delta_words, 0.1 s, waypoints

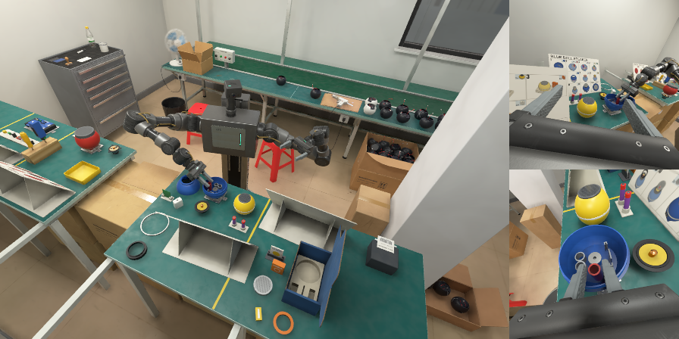R -200 1049 992, 70 65 -29, -39 1 -92, 29. L 230 844 1038, -81 7 -59, -59 2 81, 110. Base. Camera 1140, 4 68 73, 100 -5 0

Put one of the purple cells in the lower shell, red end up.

R up 8 tipaway 0 L right 1 B500500499
